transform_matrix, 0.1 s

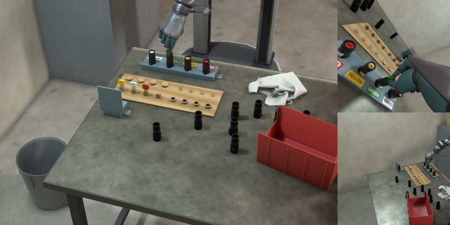R 706 -60 83, 4 -26 -97, 100 -4 5, 0, tips 16 45 121, 17 61 122, 7 34 72, -8 28 65, -17 31 57. Base. Camera 2237 465 1192, -71 -25 -66, -31 95 -3
matrix: 0.050 0.998 0.036 0.706 0.965 -0.039 -0.260 -0.060 -0.258 0.047 -0.965 0.083; gripper: 0.000; thumb: 0.016 0.045 0.121; index: 0.017 0.061 0.122; middle: 0.007 0.034 0.072; ring: -0.008 0.028 0.065; little: -0.017 0.031 0.057
base: 0.000 0.000 0.000

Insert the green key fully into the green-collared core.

matrix: 0.049 0.998 0.033 0.705 0.965 -0.039 -0.260 -0.061 -0.258 0.045 -0.965 0.077; thumb: 0.018 0.061 0.114; index: 0.019 0.045 0.117; middle: 0.007 0.033 0.071; ring: -0.008 0.028 0.063; little: -0.016 0.031 0.058
